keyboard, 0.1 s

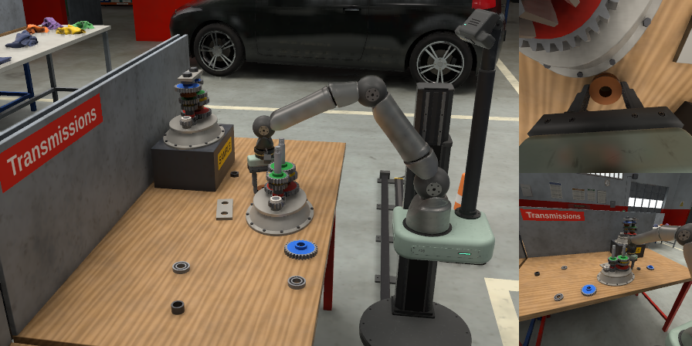R 5 845 1848, 0 100 0, -98 0 -19, 57. Camera 863, -1 39 92, 100 2 0

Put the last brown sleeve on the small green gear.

> a1 r13 s1 x10
